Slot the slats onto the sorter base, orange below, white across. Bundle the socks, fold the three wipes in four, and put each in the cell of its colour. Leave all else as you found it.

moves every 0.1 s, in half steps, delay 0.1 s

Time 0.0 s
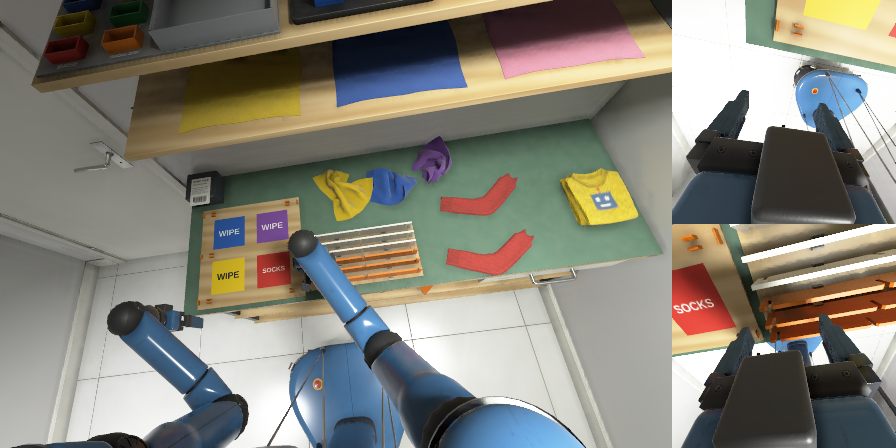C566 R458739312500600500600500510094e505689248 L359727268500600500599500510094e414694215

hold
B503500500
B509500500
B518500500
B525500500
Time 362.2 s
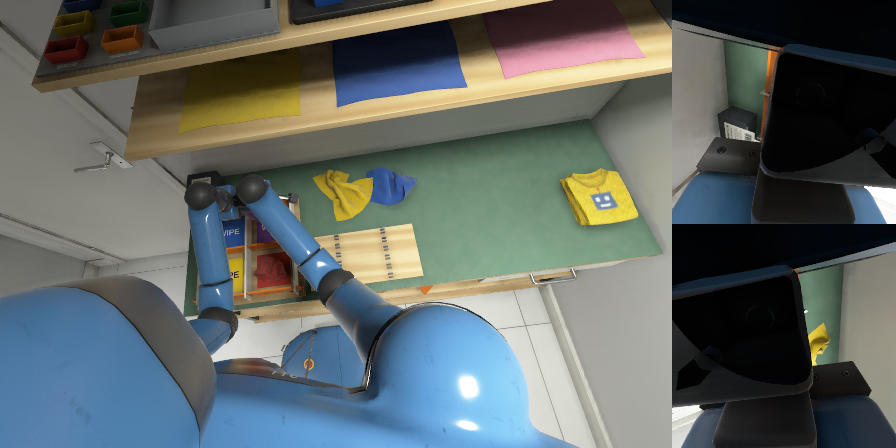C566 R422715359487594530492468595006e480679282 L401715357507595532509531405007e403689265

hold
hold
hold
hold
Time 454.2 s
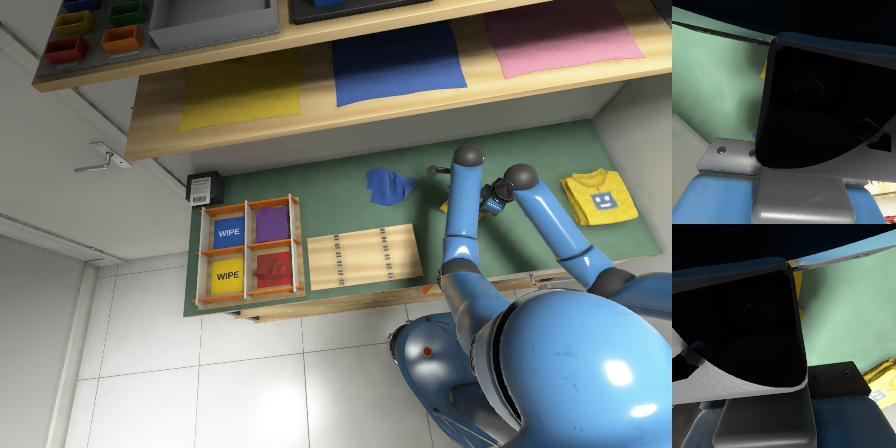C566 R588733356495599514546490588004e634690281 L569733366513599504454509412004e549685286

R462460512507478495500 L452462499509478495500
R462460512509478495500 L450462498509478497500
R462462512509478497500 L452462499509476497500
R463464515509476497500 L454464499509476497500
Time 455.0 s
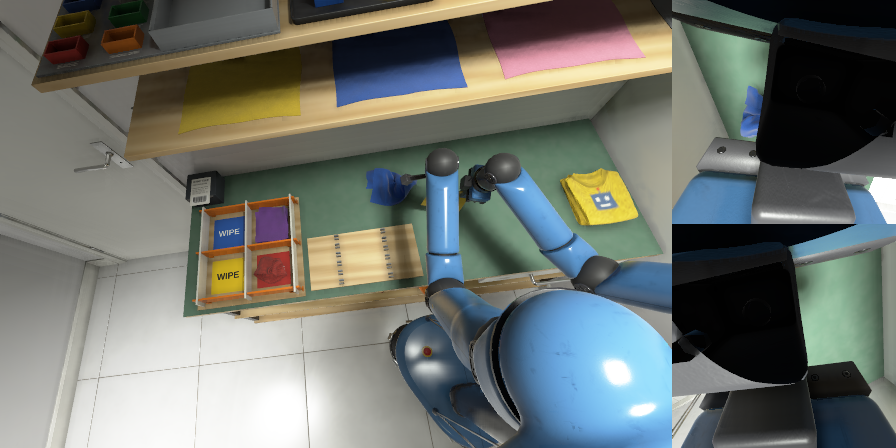C566 R572719362492596525513476596004e624686288 L551719365513596523487524404004e542690277

R467474517512474498500 L462474500512474500500
R469476518512476500500 L465476501510476500500
R473480516510480500500 L470480499508478499500
R480484511506484499500 L476486498506484501500
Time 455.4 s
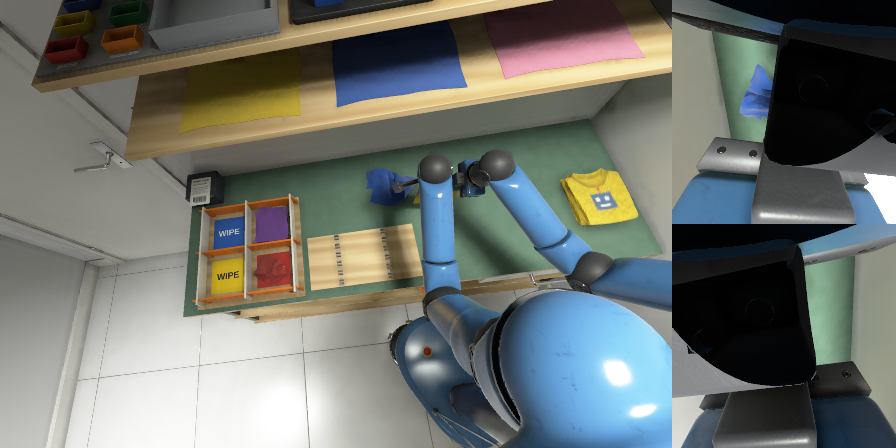C566 R564713366487594532494467594004e621684289 L543713365509594533506533406004e541691273

R489488508504490499500 L484490500506488501500
R495494505504496499500 L492494499
hold
R504502501500500500500
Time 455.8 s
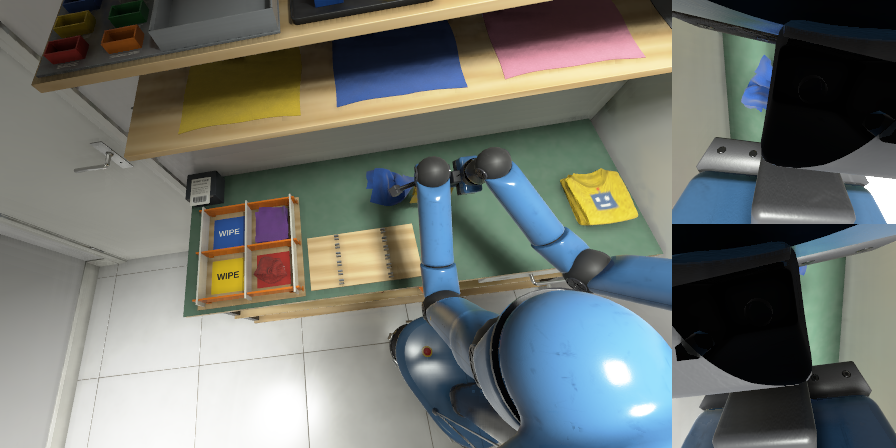C566 R562712366486593533491465593004e620683290 L541712365508593535509535407004e540691272

R504502501
hold
hold
hold
hold
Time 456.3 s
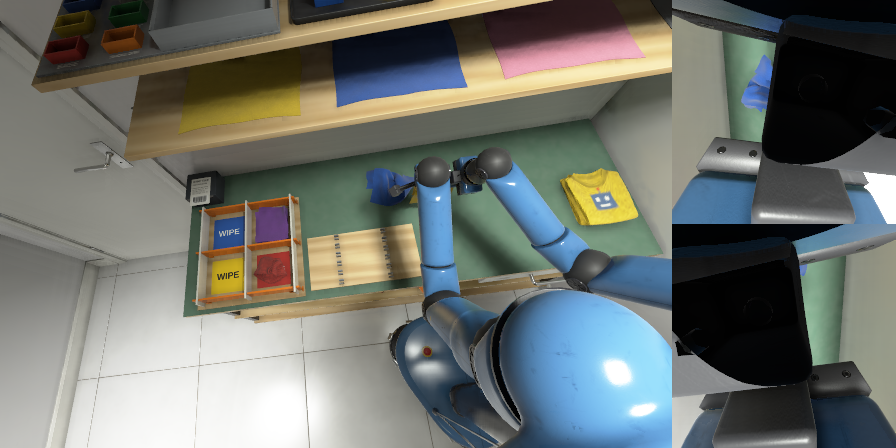C566 R563712366486593533491466594004e620683290 L541712365508593535509534407004e540691272

hold
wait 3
B500502500
B500505500
R502500500 B500510500
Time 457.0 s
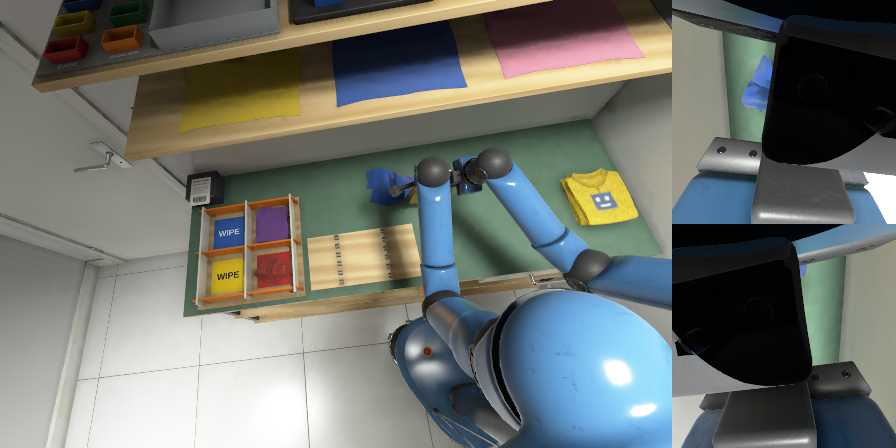C566 R562712366486593533491466594004e619683290 L541712365507593535509535407004e539691272

B500515500
B500520500
B500524500
B500528500
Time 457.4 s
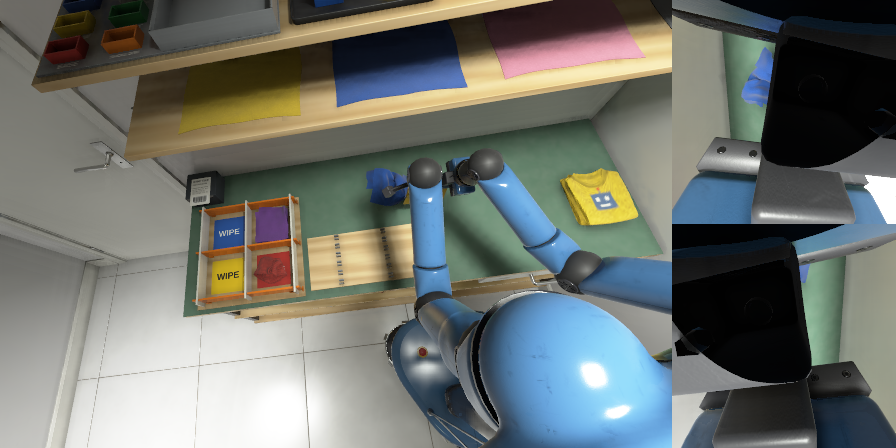C566 R553712365486593533491466594004e611683289 L532712364507593535509535407004e531691271

B500532499
B500536499
B500540500
B500543500
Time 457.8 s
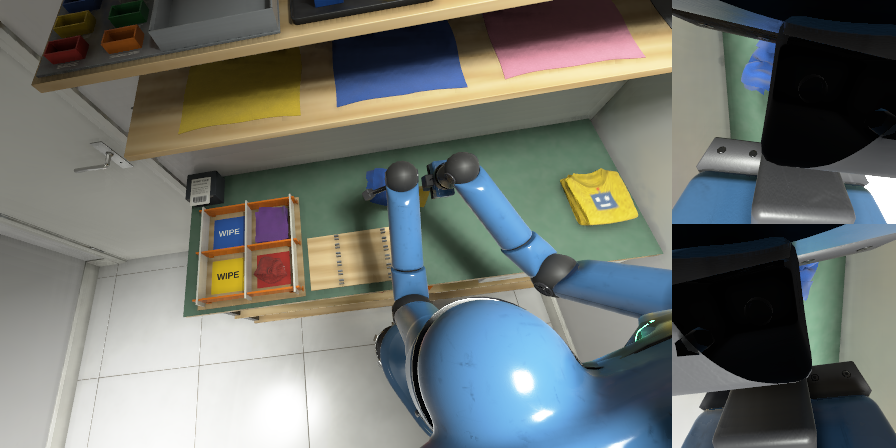C566 R541712364486593533491466594004e595683288 L519712362507593535509535407004e516691269

B500547500
B500550500
B500552500
B500554499
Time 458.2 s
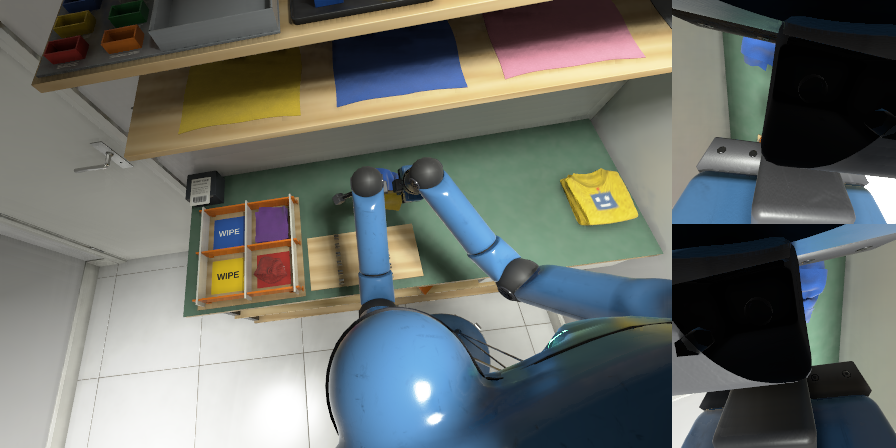C566 R519712362486593533491466594004e574683285 L498712360508593535509535407004e494691267

B500556499
B500558500
B500559500
B500561500
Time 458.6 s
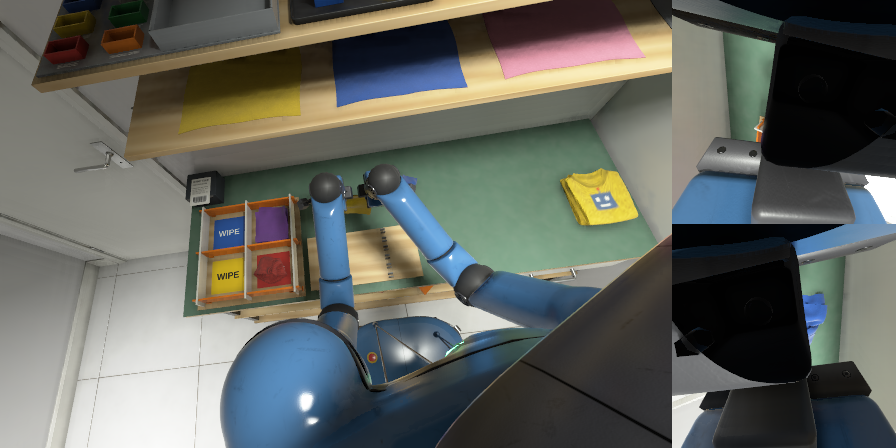C566 R491712359486593533491466594004e548683283 L470712358508593535509535407004e468691265

B500561500
B500562499
B500561499
L500500500 B500561500
